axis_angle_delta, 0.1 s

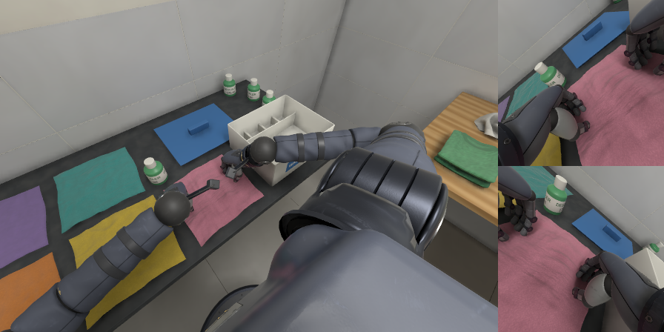R 419 -322 15, 2 8 -100, 100 -3 1, 20, tips 15 30 124, 21 65 125, 4 64 125, -13 66 122, -28 68 109. L 445 -153 15, -1 -9 -100, -96 27 -1, 19, tips 15 -31 124, 21 -65 126, 4 -63 125, -12 -68 121, -28 -68 109. Base. Head -48 52. Camera 99 -56 601, 41 -46 -79, -74 -67 0

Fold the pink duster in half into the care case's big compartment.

right position: 0.0 0.0 -0.1; gripper: 2.3; thumb: 0.0 -0.2 0.0; index: 0.0 0.1 0.0; middle: 0.0 0.3 0.1; ring: 0.0 0.0 0.0; little: 0.0 0.0 0.0
left position: 0.1 0.0 -0.1; rotation: 0.12 0.99 0.04 0.1; gripper: 2.3; thumb: 0.0 0.3 0.1; index: 0.0 -0.1 0.0; middle: 0.0 -0.3 0.1; ring: 0.0 0.1 0.0; little: 0.0 0.0 0.0
base: 0.0 0.0 0.0
